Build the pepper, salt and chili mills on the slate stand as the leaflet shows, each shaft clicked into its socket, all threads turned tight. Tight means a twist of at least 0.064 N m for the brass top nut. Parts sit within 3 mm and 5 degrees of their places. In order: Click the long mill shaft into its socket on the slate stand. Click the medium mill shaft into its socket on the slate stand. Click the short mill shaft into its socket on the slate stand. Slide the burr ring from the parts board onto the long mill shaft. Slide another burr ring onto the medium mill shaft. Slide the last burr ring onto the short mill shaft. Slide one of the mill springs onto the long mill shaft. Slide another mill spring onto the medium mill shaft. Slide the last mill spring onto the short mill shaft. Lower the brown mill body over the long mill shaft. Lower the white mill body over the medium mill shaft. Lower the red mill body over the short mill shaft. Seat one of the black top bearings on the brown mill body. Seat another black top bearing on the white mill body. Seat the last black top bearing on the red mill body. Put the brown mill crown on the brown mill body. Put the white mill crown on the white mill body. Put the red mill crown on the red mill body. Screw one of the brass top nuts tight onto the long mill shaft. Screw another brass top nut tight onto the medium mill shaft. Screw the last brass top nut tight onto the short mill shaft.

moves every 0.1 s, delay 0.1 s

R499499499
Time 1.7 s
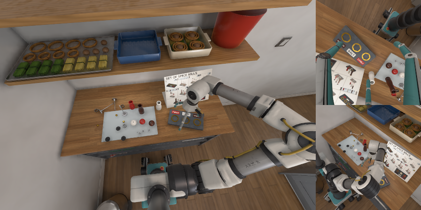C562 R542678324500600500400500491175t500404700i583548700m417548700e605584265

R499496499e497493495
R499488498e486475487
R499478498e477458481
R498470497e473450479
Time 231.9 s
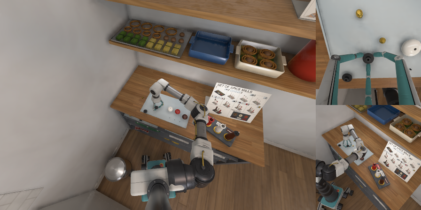C562 R494747378500600500559500419038t500475700i522513700m478513699e570680332

Rt500503499i495497499m505498499
Rt500507497i490494496m510494496
Rt500511496i485491494m515491495
Rm514492495
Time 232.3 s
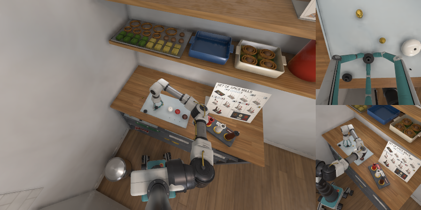C562 R494747378500600500559500419033t500478699i520512700m480512700e570680332

hold
hold
R499487499m515493495
R500475499
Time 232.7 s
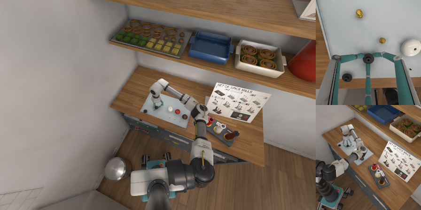C562 R494747378500600500559500419032t500479699i519511699m480511699e570680332

R503468497
R510470494
R524473488
R539474482
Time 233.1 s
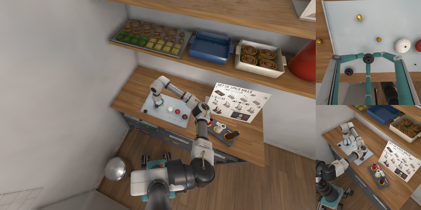C562 R496738377500600500559500419032t500479699i520511699m480511699e572676333

R552475477i485493495
R559477473
R561479472
R562481471
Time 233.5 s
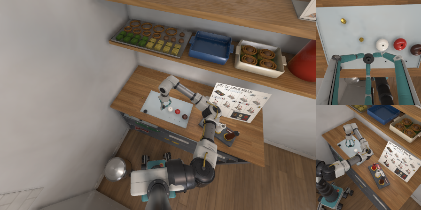C562 R514730370500600501559501419032t500479699i519511699m480511699e587674327

R562481471
R562481471
R562481471
R562481472
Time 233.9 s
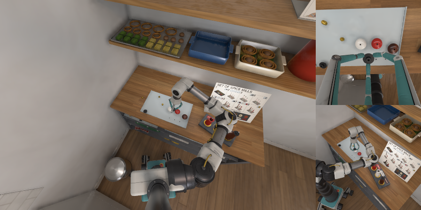C562 R535724361500600501559501419032t500479699i519511699m480511699e606671316

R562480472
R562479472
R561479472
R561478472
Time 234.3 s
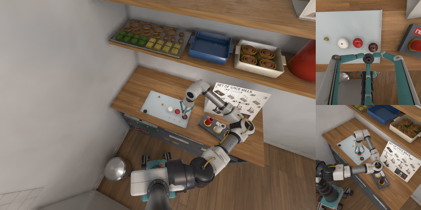C562 R553718352500600500559500419032t500479699i519511699m480511699e622666300

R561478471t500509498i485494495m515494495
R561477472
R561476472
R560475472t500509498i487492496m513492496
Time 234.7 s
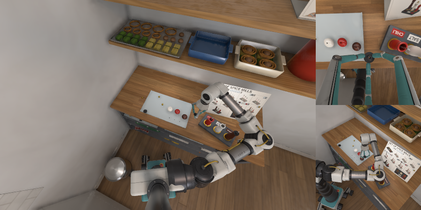C562 R577710342500600500559500419014t500485697i510508696m489508696e633660280

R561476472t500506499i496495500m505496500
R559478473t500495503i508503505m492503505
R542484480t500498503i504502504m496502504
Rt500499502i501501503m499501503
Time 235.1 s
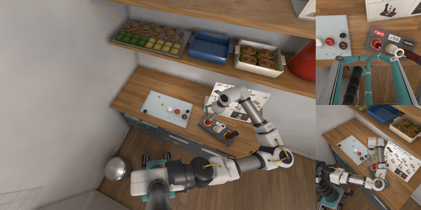C562 R595703334500600500559500419005t500490697i507504697m493504696e639653260

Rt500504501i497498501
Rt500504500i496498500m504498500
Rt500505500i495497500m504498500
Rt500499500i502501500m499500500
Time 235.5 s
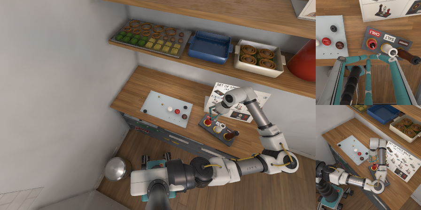C562 R600702332500600500559500419004t500491700i507504700m493504699e640651255

R492502504500499500500t500492500i508504500m493504500
R482507512t500487500i513507500m488507500
R471516521500497500500t500485500i515508500m486508500
R462526529500495499500t500484500i515509500m485509500
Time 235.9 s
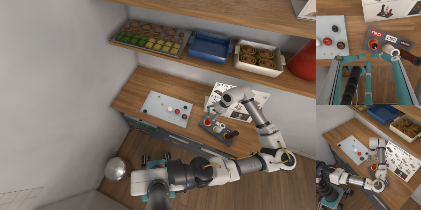C561 R597703334500600500560500420024t500481700i516509700m484509699e639652258

R458534534500494499500t500488500i511507500m489507500
R457538537499493499500t500493500
R459538540499492500500
R462537543500491500500m499500500
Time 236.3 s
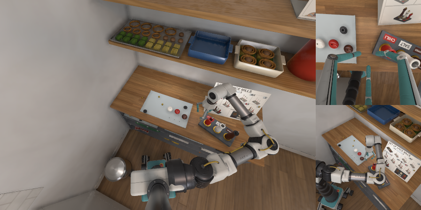C562 R586713344501600499564499423054t500467700i529517700m472517699e635659274

R464534547500491499500
R465531550500492499500
R466527552500492499500
R468524551500493499500
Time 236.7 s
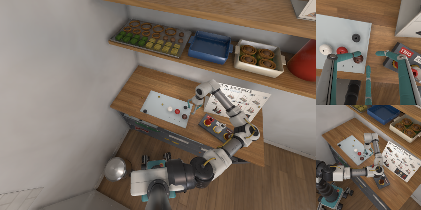C562 R574725360502600498572497430055t500466700i529517700m471517699e626667292

R473519543501495499500
R479514533501497499500
R487509520
R494503510501499500500
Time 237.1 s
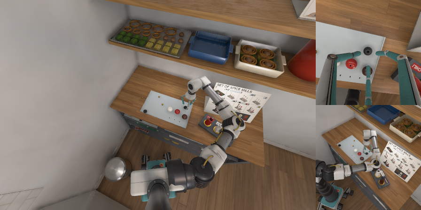C562 R564734376503600497576496436055t500466700i529517700m471517699e615672306

R498500503
hold
hold
hold
hold
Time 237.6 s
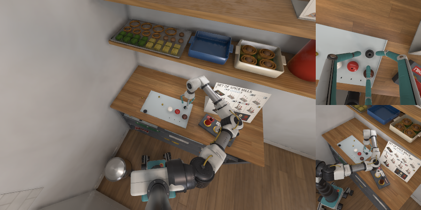C562 R564734378503600498577496436055t500466700i529517700m471517699e613673308

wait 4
R497507500
R496515501
R495521502e498504501
R496520502e498506500
